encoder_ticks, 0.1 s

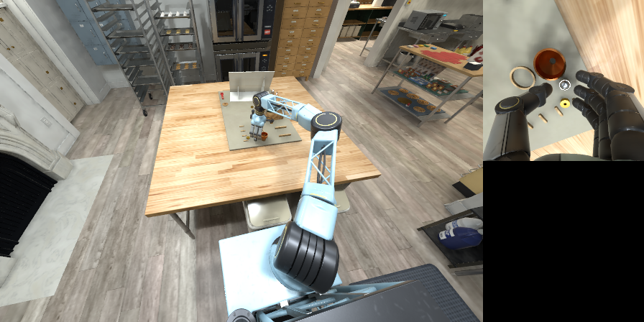R joints 40 82 74 66 -76 79 -121, 898 -140 983, 0 0 -100, -82 57 1, 40, tips 0 -33 176, 30 30 178, 0 30 178, -30 30 178. Torso joints 644. Base. Camera 15 186 1791, 62 -14 -77, -22 -98 0
2501,2981,2886,2803,1188,2943,670,40,0,-33,176,30,30,178,0,30,178,-30,30,178,644,0,0,2048

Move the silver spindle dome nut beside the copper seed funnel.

2495,2988,2882,2799,1184,2938,650,40,0,-34,176,30,30,178,0,29,178,-30,30,178,644,0,0,2048
